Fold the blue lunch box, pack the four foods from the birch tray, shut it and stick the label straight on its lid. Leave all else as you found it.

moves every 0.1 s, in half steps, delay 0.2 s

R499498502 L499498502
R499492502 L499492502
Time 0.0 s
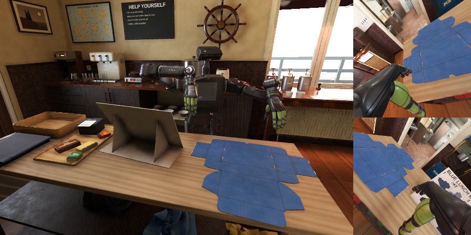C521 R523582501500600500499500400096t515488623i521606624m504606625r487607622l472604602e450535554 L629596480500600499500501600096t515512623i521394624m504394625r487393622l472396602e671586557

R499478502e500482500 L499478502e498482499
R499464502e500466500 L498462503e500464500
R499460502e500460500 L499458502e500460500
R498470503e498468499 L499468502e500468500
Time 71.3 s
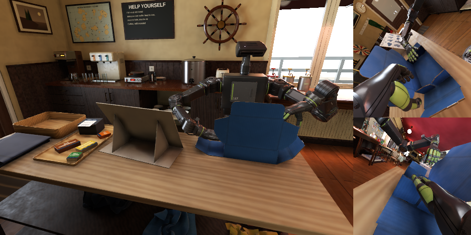C521 R562626467549587498583452472030t556603575i527643597m504653602r482644598l461623586e497584542 L631588440487599492596510473056t515489624i521418625m504418625r487417621l473415609e700583481

L573508526522480506500
Rl497499501 L578514533518474508500
Rt502498502l497499500 L579518531516472509500
L579536515507472508500
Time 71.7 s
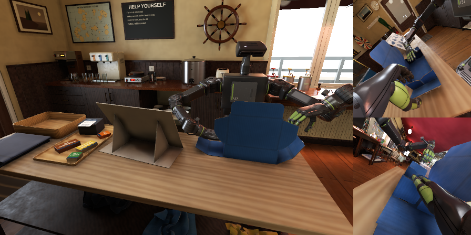C521 R562626467549587497583452472030t556604575i527643597m504653602r482644598l461622587e497584542 L649590446480598509597521490056t515489624i521418625m504418625r487417621l473415609e712585488

Rl497499500 L574552496498474508500e572508571
Rt503497502l497499499 L546538492495484504500
Rl497499499 L516514496
Rl497499498
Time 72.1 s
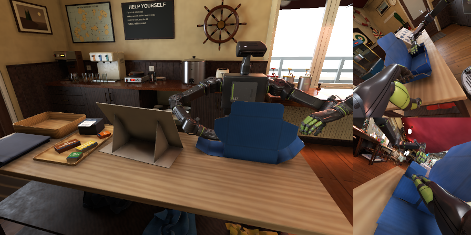C521 R562626467549587497583452472029t555604574i527643597m504653602r482644598l460622587e497585542 L661598446474597505597525504056t515489624i521418625m504418625r487417621l473415609e726587502

Rt503497503l497500497
Rl498501497
Rl499500498
Rt502497504l500499499
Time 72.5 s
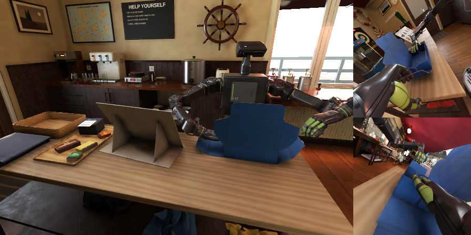C521 R562626466549587499583453471029t555604573i527643597m504653602r482644598l458623583e497585542 L661598446475597505597525504056t515489624i521418625m504418625r487417621l473415609e727587502

Rl500499501
Rl500499501
Rt503496505l500499503
Rt504496505 L494508503501502503500
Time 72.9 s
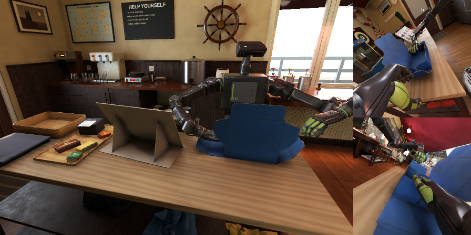C521 R562627466549587499583453470029t554605574i527643597m504653602r482644598l459624580e498585542 L661598446475597505597525504056t515489624i521418625m504418625r487417621l473415609e727587502

Rl501498504 L481530505501504505500
Rt504496504 L470540508502506508500
Rt504495504l501498504 L465528510505510507500
L457510510505514507500
